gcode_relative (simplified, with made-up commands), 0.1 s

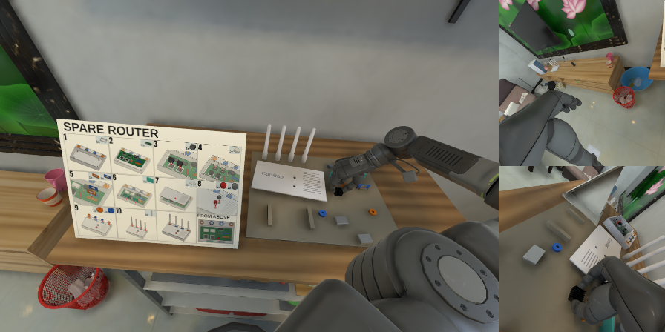R 225 -575 27, 1 0 -100, 65 76 0, 9, tips 15 29 124, 16 63 125, 7 44 70, -10 40 62, -21 40 55. L 296 417 327, 0 0 -100, -98 -17 0, 96, tips 15 12 123, 21 -106 124, 4 -106 125, -13 -107 122, -28 -104 102. Base. Head -39 40. Camera 108 -54 534, 52 -48 -70, -63 -77 7

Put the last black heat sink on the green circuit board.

T1 G91 G1 X0.0 Y0.0 Z0.0 A0.0 B0.0 C0.0 S0.0
